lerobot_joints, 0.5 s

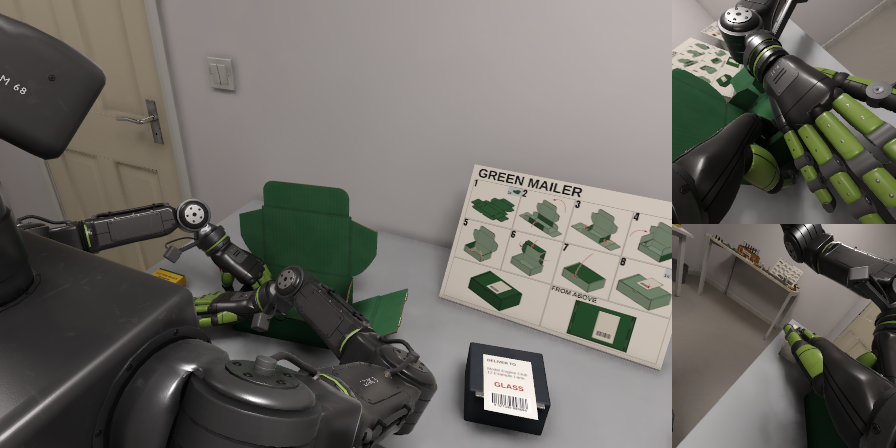R joints 52 9 -73 73 101 -52 -55, 388 151 821, -20 31 -93, -11 94 33, 30, tips 55 104 74, 27 144 97, 4 153 102, -18 145 97, -40 123 85. L joints 54 42 -63 84 95 -63 -55, 491 153 836, 0 -3 -100, -13 99 -3, 38, tips 15 -22 124, 21 -77 125, 4 -71 125, -12 -73 121, -28 -75 109. Torso joints 425. Base. Camera -121 -380 1488, 77 40 -50, 45 -89 -1
{"right_j1.pos": 51.8, "right_j2.pos": 8.7, "right_j3.pos": -73.5, "right_j4.pos": 73.0, "right_j5.pos": 101.1, "right_j6.pos": -52.3, "right_j7.pos": -54.7, "right_grip.pos": 31, "right_thumb_x.pos": 55.2, "right_thumb_y.pos": 103.9, "right_thumb_z.pos": 74.2, "right_index_x.pos": 26.6, "right_index_y.pos": 143.8, "right_index_z.pos": 96.8, "right_middle_x.pos": 4.0, "right_middle_y.pos": 153.3, "right_middle_z.pos": 101.7, "right_ring_x.pos": -17.6, "right_ring_y.pos": 145.2, "right_ring_z.pos": 97.3, "right_little_x.pos": -39.9, "right_little_y.pos": 122.5, "right_little_z.pos": 85.5, "left_j1.pos": 53.9, "left_j2.pos": 42.5, "left_j3.pos": -63.0, "left_j4.pos": 83.8, "left_j5.pos": 95.4, "left_j6.pos": -63.0, "left_j7.pos": -55.1, "left_grip.pos": 39, "left_thumb_x.pos": 15.0, "left_thumb_y.pos": -21.5, "left_thumb_z.pos": 124.2, "left_index_x.pos": 20.8, "left_index_y.pos": -76.7, "left_index_z.pos": 124.9, "left_middle_x.pos": 4.3, "left_middle_y.pos": -71.4, "left_middle_z.pos": 124.9, "left_ring_x.pos": -12.3, "left_ring_y.pos": -72.8, "left_ring_z.pos": 121.1, "left_little_x.pos": -27.8, "left_little_y.pos": -74.6, "left_little_z.pos": 108.9, "t1.pos": 425.2, "forward.pos": 0.0, "left.pos": 0.0, "turn_left.pos": 0.0}

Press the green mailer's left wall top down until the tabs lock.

{"right_j1.pos": 50.6, "right_j2.pos": 7.2, "right_j3.pos": -73.4, "right_j4.pos": 68.1, "right_j5.pos": 103.6, "right_j6.pos": -55.0, "right_j7.pos": -56.5, "right_grip.pos": 31, "right_thumb_x.pos": 54.9, "right_thumb_y.pos": 103.9, "right_thumb_z.pos": 74.3, "right_index_x.pos": 26.5, "right_index_y.pos": 143.3, "right_index_z.pos": 96.9, "right_middle_x.pos": 4.0, "right_middle_y.pos": 153.3, "right_middle_z.pos": 101.6, "right_ring_x.pos": -17.6, "right_ring_y.pos": 145.1, "right_ring_z.pos": 97.4, "right_little_x.pos": -39.9, "right_little_y.pos": 123.3, "right_little_z.pos": 84.7, "left_j1.pos": 56.8, "left_j2.pos": 42.9, "left_j3.pos": -62.6, "left_j4.pos": 85.5, "left_j5.pos": 94.9, "left_j6.pos": -65.5, "left_j7.pos": -51.1, "left_grip.pos": 37, "left_thumb_x.pos": 15.2, "left_thumb_y.pos": -20.8, "left_thumb_z.pos": 124.2, "left_index_x.pos": 20.8, "left_index_y.pos": -72.4, "left_index_z.pos": 124.8, "left_middle_x.pos": 3.3, "left_middle_y.pos": -73.3, "left_middle_z.pos": 125.9, "left_ring_x.pos": -12.3, "left_ring_y.pos": -72.9, "left_ring_z.pos": 121.0, "left_little_x.pos": -28.1, "left_little_y.pos": -74.9, "left_little_z.pos": 108.9, "t1.pos": 424.7, "forward.pos": 0.1, "left.pos": -0.1, "turn_left.pos": 0.0}
